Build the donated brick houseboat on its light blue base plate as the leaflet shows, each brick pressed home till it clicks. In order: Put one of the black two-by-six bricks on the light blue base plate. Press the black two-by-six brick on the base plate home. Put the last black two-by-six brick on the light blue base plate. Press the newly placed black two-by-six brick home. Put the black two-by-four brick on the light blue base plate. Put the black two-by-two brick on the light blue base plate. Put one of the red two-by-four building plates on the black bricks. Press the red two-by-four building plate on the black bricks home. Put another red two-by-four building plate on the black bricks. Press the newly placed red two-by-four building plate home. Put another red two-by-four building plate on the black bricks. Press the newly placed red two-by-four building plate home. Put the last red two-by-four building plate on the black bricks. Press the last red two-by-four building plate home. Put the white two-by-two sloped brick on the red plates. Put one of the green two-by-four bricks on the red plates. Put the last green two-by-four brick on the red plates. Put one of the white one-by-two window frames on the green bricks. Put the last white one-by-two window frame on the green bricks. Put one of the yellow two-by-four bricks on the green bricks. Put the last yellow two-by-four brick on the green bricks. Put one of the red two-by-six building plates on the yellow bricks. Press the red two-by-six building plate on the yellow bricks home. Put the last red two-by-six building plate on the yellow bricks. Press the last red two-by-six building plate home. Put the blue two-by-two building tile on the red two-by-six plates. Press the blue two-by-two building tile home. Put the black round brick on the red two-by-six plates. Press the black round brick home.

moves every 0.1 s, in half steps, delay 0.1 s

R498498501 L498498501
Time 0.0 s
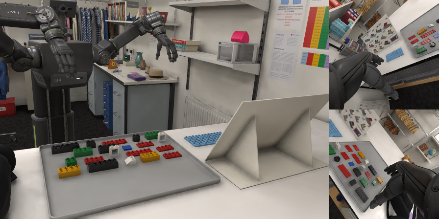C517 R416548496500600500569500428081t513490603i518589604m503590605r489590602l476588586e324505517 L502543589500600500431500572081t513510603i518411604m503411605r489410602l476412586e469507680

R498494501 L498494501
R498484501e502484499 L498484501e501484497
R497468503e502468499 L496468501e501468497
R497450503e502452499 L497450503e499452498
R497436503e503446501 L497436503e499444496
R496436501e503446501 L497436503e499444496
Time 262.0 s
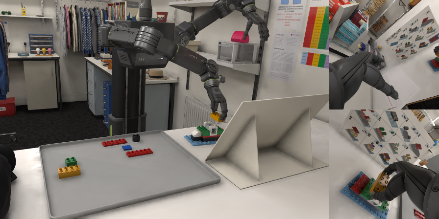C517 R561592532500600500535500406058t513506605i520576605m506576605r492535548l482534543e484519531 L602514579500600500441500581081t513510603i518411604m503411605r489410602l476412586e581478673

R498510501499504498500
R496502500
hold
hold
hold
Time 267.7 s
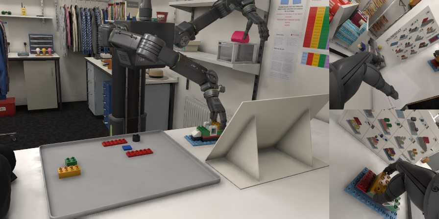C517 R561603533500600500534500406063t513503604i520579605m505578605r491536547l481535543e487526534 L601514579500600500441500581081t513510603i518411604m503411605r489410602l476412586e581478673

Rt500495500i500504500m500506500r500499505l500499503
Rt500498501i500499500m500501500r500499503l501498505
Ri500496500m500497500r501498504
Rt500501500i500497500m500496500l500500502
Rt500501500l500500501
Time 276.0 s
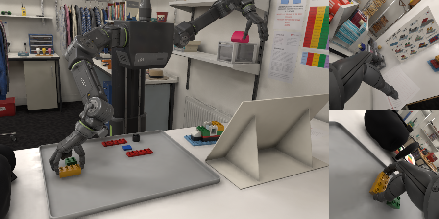C517 R432612446499600500410500456058t512505604i521575605m506575605r492533549l483533545e423531516 L601514579500600500441500581081t513510603i518411604m503411605r489410602l476412586e581478673

R511416502500488500500e474444499
R537404507500478500500
R566406516500470500500
R597426525500466500500r500501499l500501499
R620452534500464500500
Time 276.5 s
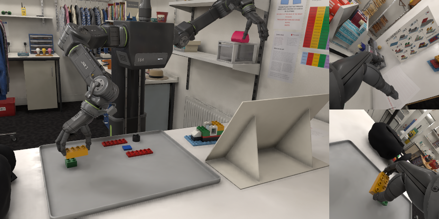C517 R439595446499600500417499445058t513505604i520575605m505575605r491534548l482534544e418520516 L601513579500600500441500581081t513510603i518411604m503411605r489410602l476412586e581478673

R634476537500462500500e544482492
R636490538502462499500e558484491
R637494540502464499500
R634496543502464499500
R632496548499464498500
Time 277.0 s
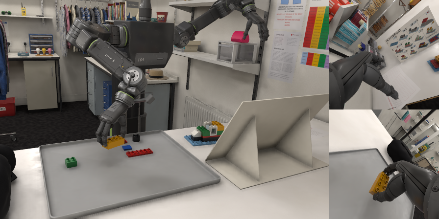C517 R467590454499600500435499424058t513505604i520575605m505575605r492535547l482535543e426515515 L601514579500600500441500581081t513510603i518411604m503411605r489410602l476412586e581478673

R630496555499462498500
R626494561499462498500e564494499
R623496569502462499500e563494502
R617494577502462499500e562488504
R612496586502460499500
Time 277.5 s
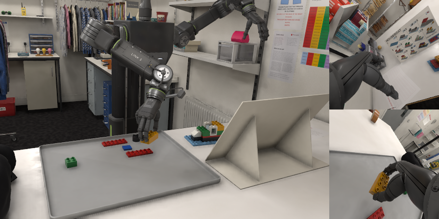C517 R494590466499600500458499409058t513505604i520575605m505575605r492535547l482535543e439515514 L601513579500600500441500581081t513510603i518411604m503411605r489410602l476412586e581478673

R607494594500460500500
R600496601499462498500
R592496606499462498500e556490511
R587496610501462497500e564476516
R582494614502462499500e565470520
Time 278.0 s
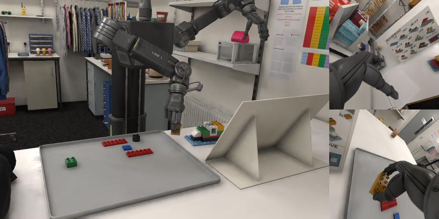C517 R517589487500600499485499401058t513505604i520575605m505575605r492535547l482535543e450513516 L601514579500600500441500581081t513510603i518411604m503411605r489410602l476412586e581478673

R579496618503464501500e566478522
R577496618502464499500e564490523
R575496617502464499500e565498524
R574500611502464499500e566500528
R571504603500466500500
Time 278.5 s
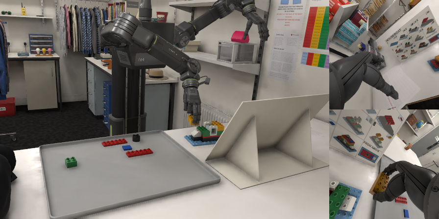C517 R534589512499600500512500401058t513505604i520575605m505575605r492535547l482535543e464509520 L601514579500600500441500581081t513510603i518411604m503411605r489410602l476412586e581478673

R563514587500470500500
R552522568502476499500
R533530541502482499500
R515530522
R503522507499494498500
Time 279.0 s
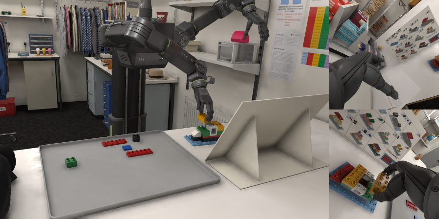C517 R546593527499600500531500405058t513505604i520575605m505575605r492535547l482535543e476512526 L602514579500600500441500581081t513510603i518411604m503411605r489410602l476412586e581478673

hold
hold
hold
R496498501
hold
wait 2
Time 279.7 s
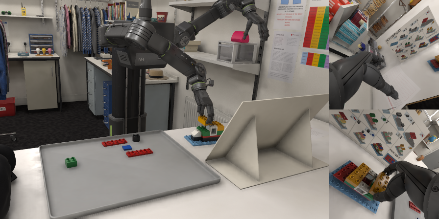C517 R546595528500600500533500405058t513505604i520575605m505575605r492535547l482535543e476514526 L601514579500600500441500581081t513510603i518411604m503411605r489410602l476412586e581478673

hold
hold
R495500498
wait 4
R496498501
Rt501532494i500482499m499483497r500501500
hold
hold
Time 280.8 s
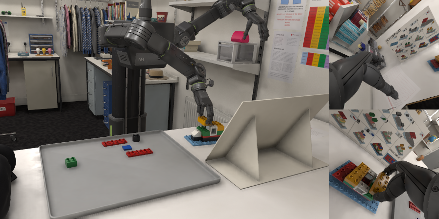C517 R546595527499600500533500405058t513505604i520575605m505575605r492535547l482535543e476514526 L601514579500600500441500581081t513510603i518411604m503411605r489410602l476412586e581478673

R494510500502500499500
R491522499
R491530499e503514501
R496528500
hold
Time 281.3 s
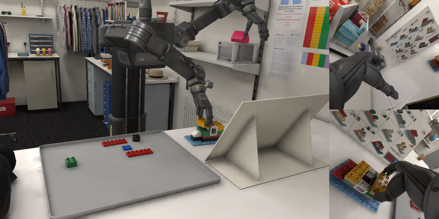C517 R545598527500600500532501405058t512505604i521575605m505575605r492536547l482535543e476515526 L601514579500600500441500581081t513510603i518411604m503411605r489410602l476412586e581478673

R501506502
R501500502
R499500503
R498504501t503532494i498483499
R496508501
